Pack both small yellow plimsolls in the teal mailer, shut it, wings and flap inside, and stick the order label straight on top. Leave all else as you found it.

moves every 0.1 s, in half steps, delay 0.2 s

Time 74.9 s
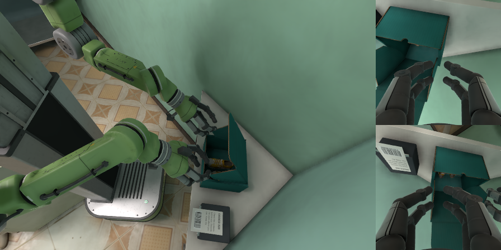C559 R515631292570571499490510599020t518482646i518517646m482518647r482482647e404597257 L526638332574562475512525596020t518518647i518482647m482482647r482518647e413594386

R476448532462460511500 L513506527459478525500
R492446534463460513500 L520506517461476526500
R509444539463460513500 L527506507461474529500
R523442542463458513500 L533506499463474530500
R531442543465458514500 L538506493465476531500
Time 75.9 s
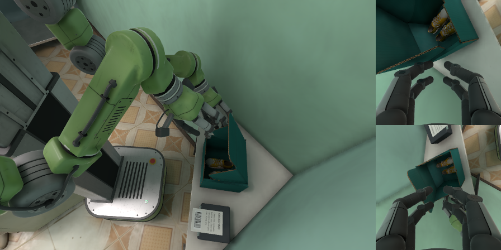C559 R517602310555584495425552540020t518482646i518518646m482518647r482482647e432594271 L540642337556571457447570548020t518518647i518482647m482482647r482518647e427598372

R532482511482474507500 L534504488470476527500
R517488508489484504500 L530504490473480523500
L520502493480486517500
L511500496489492512500
hold
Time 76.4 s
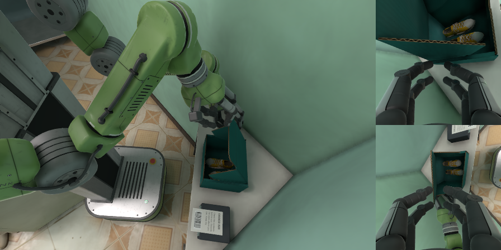C559 R525598314550586493414550511020t518482646i518518646m482518647r482482647e443587280 L550644333547570446423562513020t518518647i518482647m482482647r482518647e443598370

hold
R498500499
hold
hold
R512510497500500503500 L498508493
R526520495501500506500 L496514489
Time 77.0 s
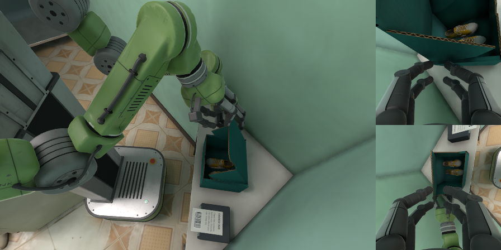C559 R525598314550586493414550511020t518482646i518518646m482518647r482482647e443587279 L550644333546570446421560511020t518518647i518482647m482482647r482518647e444598370

R528524496 L497518490
R522526497502498501500 L499516494
R515526496 L497514498
R511522496500500500500 L496516499
R507512498
